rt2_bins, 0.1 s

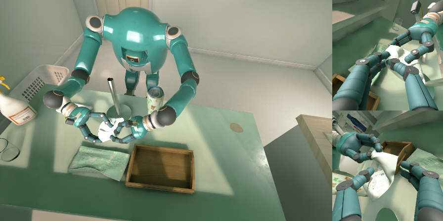R 703 -5 921, 29 88 -39, 60 -48 -64, 60, tips 0 -39 145, 12 38 147, -12 38 147. L 724 50 942, 23 -83 -50, -90 -37 22, 0, tips 0 4 146, 12 -3 146, -12 -5 148. Camera 990 231 1511, -60 2 -80, -10 99 10

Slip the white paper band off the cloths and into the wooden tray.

0 128 124 131 128 128 128 133 128 128 128 128 128 128 128 128 128 128 128 128 128 128 128 255 128 128 128 128 128 128 128 128 128
